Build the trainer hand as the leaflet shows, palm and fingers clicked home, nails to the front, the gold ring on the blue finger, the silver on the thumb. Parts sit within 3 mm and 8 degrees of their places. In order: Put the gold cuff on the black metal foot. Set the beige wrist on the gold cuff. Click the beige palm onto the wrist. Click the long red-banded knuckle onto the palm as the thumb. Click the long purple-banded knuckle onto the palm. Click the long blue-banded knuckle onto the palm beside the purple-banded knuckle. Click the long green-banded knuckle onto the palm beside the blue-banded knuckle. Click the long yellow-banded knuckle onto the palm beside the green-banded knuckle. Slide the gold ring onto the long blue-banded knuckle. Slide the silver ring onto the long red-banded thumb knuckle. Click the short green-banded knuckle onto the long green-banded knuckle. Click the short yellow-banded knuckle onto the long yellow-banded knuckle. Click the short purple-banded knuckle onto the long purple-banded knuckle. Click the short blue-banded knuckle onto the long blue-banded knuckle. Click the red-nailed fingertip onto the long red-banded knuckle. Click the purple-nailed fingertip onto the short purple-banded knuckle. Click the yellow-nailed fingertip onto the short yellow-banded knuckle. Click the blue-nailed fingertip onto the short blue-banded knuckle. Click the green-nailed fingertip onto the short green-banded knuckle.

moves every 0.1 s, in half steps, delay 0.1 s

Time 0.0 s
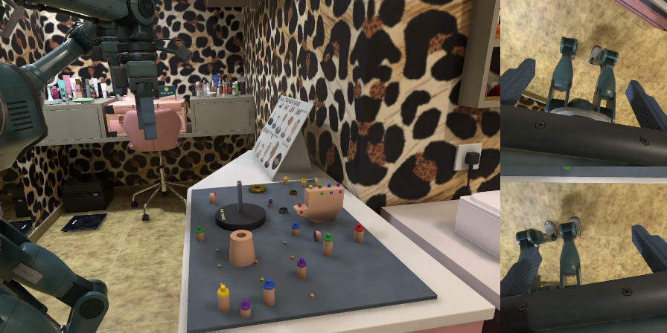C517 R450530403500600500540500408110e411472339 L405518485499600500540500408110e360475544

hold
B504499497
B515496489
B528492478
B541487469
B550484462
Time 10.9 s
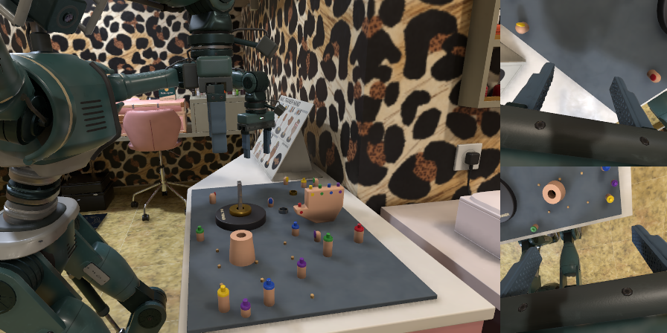C517 R487530377500600500516500401110e433472324 L502569492499600500423499436068e444506540

L500500500
hold
R500500497
R500500492500502500500
R502498485501506499500
R502496476503510497500e482504487
R500498467503512497500e477506483
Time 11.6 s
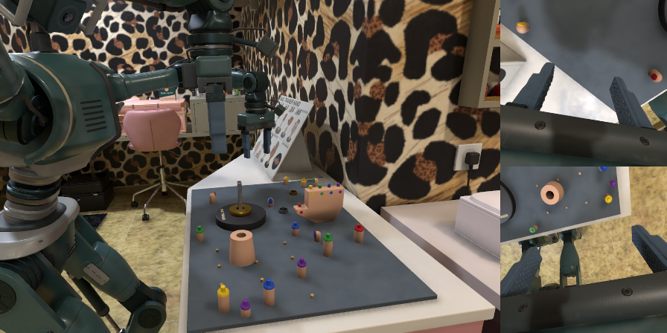C517 R487530376501600500515500401110e432473323 L502569493499600500423499436068e444506540

R500498462503514497500e474512478
R499500457503516497500e471518475
R496502452506518497500e467524473
R496506449507520499500e466530469
R495510450509520498500e466534469
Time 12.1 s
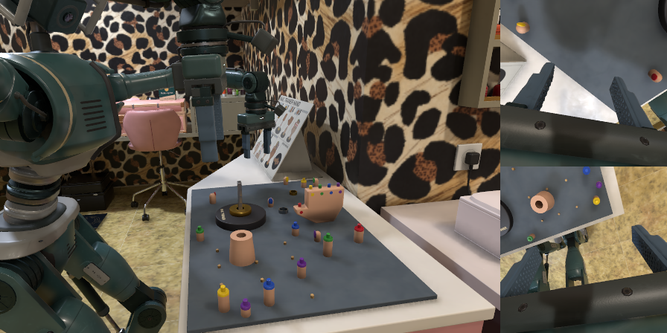C517 R487530365504600504500504400110e425477317 L502569493499600500423499436068e444506540

R493516452510520499500e466540469
R490520454511520500500e470548470
R492526461513518502500e474552472
R493534471514516503500e481560474
R494538481514514503500
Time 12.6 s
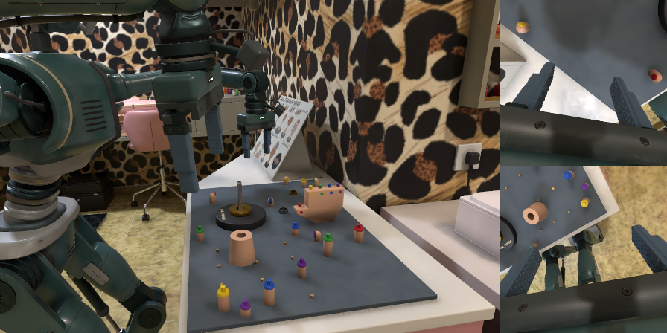C517 R485535352506599514482515403110e416489308 L502569493499600500423499436068e444506540

R496542493515510505500e494566481
R497544506515506505500e503570486
R501546518514502506500e516572491
R506544533512498508500e527568497
R510542543511496506500
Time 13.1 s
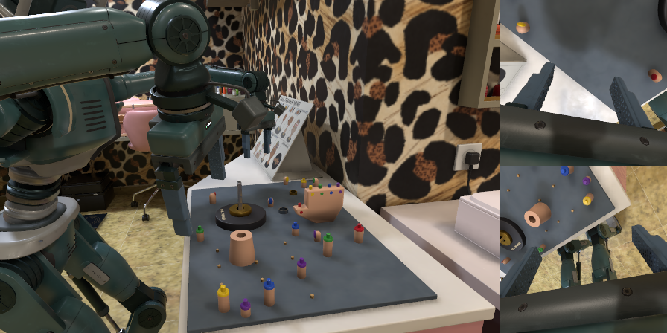C517 R484546351503596528473528408110e416508304 L502569492499600500423500436068e444506540

R512538551510492505500e542560510 Le499500499
R512530560507488505500e550550513
R514522566503486503500e560538521
R514520569500484503500e560530524
R513514570497482500500e561522528
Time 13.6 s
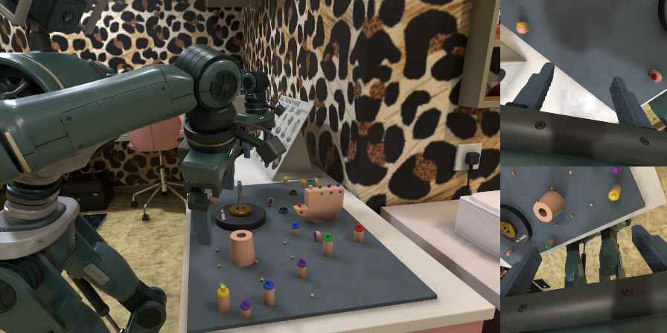C517 R487556365495594535479533408110e429523307 L502569492499600500423500436068e444506540

R512508566493480498500e561510531
R509504563490480498500e560500532
R510500558489482497500e558490533
R509498551486482494500e555484536
R508494544485484492500e550480536
